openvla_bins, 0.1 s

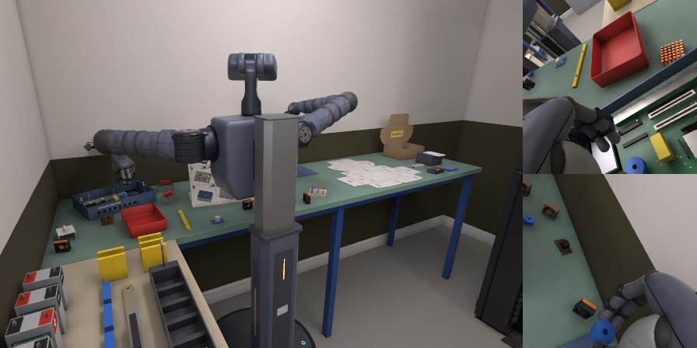R 70 -166 1669, -1 95 31, -94 -12 33, 18, tips 15 29 124, 23 64 125, 6 61 125, -10 43 56, -22 42 51. L -618 42 1344, -1 95 30, -79 -19 59, 30, tips 16 -24 125, 24 -70 125, 6 -69 126, -10 -40 66, -21 -39 59. Base. Camera 547, 1 -95 -31

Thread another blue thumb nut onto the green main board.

134 127 127 128 135 130 9 128 128 128 128 128 128 128 128 128 128 128 128 128 128 128 128 128 128 128 128 128 80 128 128 128 128 128 128 128 128 128 128 128 128 128 128 128 128 128 128
